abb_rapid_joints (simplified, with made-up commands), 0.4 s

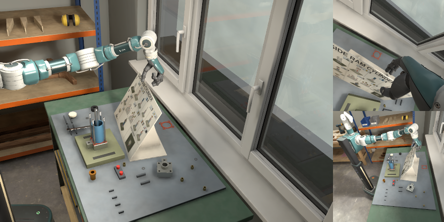R joints 87 54 60 56 -64 -104 -25, 207 -754 1112, -10 41 -91, 19 -88 -42, 44, tips 15 17 125, 24 76 126, 7 76 125, -10 40 66, -21 39 60. Torso joints 705. Base. Camera -1251 -705 1920, 83 -8 -56, -6 -100 6
MoveAbsJ [87.2,54.1,59.9,55.7,-63.7,-104.1,-25.4], v10, fine, tool0;
g_MoveTo 43.6;
Set_thumb [15.4,17.5,124.8];
Set_index [23.8,76.1,125.5];
Set_middle [6.6,76.0,125.3];
Set_ring [-9.8,40.1,66.2];
Set_little [-21.4,39.4,59.6];
Set_torso [705.1];
Set_base [0.0,0.0,0.0];

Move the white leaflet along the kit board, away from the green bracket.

MoveAbsJ [84.8,53.9,63.4,52.7,-62.5,-100.6,-23.3], v100, fine, tool0;
g_MoveTo 43.4;
Set_thumb [15.4,17.7,124.8];
Set_index [23.8,75.8,125.5];
Set_middle [6.6,75.5,125.3];
Set_little [-21.2,39.4,59.7];
Set_base [0.1,0.0,0.0];
